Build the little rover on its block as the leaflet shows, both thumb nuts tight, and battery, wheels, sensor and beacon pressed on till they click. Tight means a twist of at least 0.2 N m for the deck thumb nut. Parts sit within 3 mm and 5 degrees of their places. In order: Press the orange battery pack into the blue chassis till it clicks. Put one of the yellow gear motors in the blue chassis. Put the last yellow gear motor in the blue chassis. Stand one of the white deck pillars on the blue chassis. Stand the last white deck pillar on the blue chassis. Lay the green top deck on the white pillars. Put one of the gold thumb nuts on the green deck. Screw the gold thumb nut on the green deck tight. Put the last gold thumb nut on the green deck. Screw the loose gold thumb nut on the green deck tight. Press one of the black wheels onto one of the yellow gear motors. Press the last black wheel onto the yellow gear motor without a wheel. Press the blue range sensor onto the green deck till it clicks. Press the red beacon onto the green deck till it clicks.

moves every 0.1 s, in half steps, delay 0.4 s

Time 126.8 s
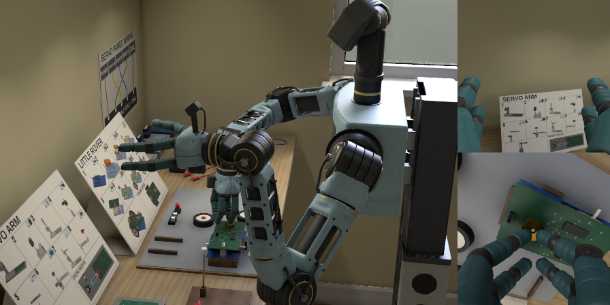C522 R498722682493600496548500412003t519490631i519510631m481510631r481490631e542662750 L460624569407507537537497593111t519566631i519434631m481434631r481566631e530694553

R526500502498344501500e494484499
R525504507500344500500e492482499
R520508508500370500500
R513512505500416500500
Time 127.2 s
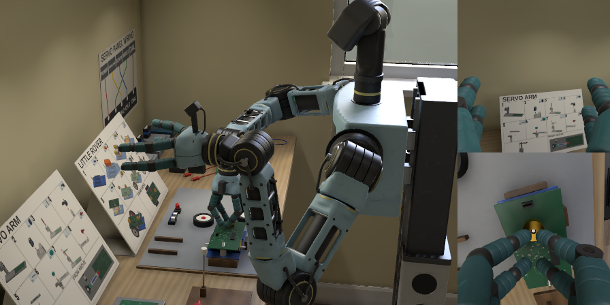C522 R501722680498600491598500482003t519490631i519510631m481510631r481490631e542660750 L460624569407507537537497593111t519566631i519434631m481434631r481566631e530694553

R503510500500486500500
R493510497499560498500
R485510493499614498500t499499501i500500501
R482510495499646498500
